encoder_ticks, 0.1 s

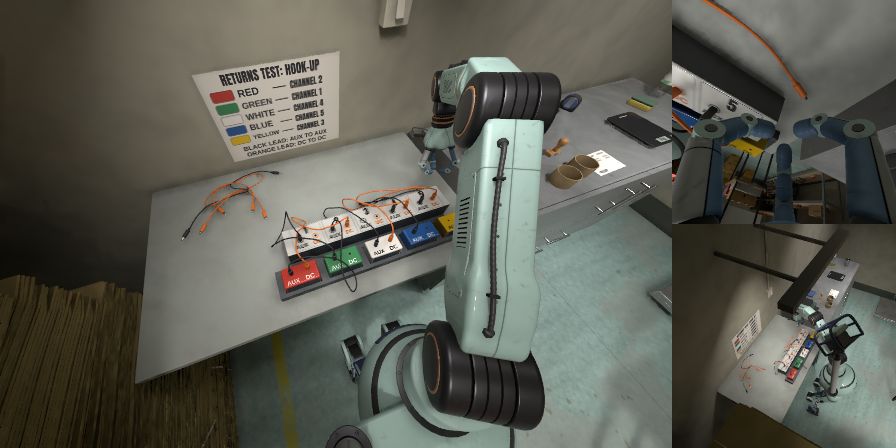R joints 28 45 64 -7 82 57, 459 -298 958, -35 -2 -93, 11 -99 -2, 24, tips 0 -20 133, 17 10 132, -17 10 133. Torso joints 268. Base. Camera 38 189 1503, 51 -17 -85, -31 -95 0
2363,2560,2775,1971,2979,2700,24,0,-20,133,17,10,132,-17,10,133,268,0,0,2048

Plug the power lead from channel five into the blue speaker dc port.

2356,2577,2788,1972,2948,2710,24,0,-20,133,17,10,133,-18,10,133,268,0,0,2048
